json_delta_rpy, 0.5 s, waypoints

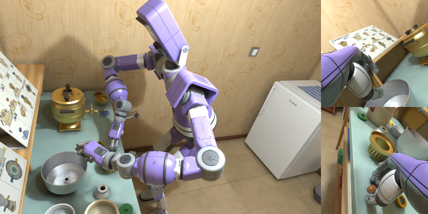R 337 22 19, 0 1 -100, 53 85 1, 30, tips 15 24 124, 23 69 125, 6 70 125, -10 40 66. L 509 233 201, 46 -45 -77, -54 54 -64, 34, tips 15 -23 124, 24 -71 125, 6 -71 125, -10 -40 66. Base. Camera 527 893 909, -35 -75 -56, -93 32 16

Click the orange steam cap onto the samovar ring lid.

{"right": {"position": {"x": 0.6, "y": 0.1, "z": -1.2}, "rotation": {"roll": 0.0, "pitch": -0.1, "yaw": 0.0}, "grip": 0.20, "thumb": {"thumb_x": 0.0, "thumb_y": 6.0, "thumb_z": 0.0}, "index": {"index_x": 0.0, "index_y": -4.0, "index_z": 0.0}, "middle": {"middle_x": 0.0, "middle_y": -5.0, "middle_z": 0.0}, "ring": {"ring_x": 0.0, "ring_y": 0.0, "ring_z": 0.1}}, "left": {"position": {"x": 0.0, "y": -0.1, "z": 0.1}, "thumb": {"thumb_x": -0.1, "thumb_y": 0.0, "thumb_z": 0.0}, "index": {"index_x": 0.0, "index_y": 0.1, "index_z": 0.0}, "middle": {"middle_x": 0.4, "middle_y": -0.9, "middle_z": -0.3}, "ring": {"ring_x": 0.0, "ring_y": 0.0, "ring_z": 0.1}}, "base": {"forward": -0.1, "left": 0.0, "turn_left": 0.0}}
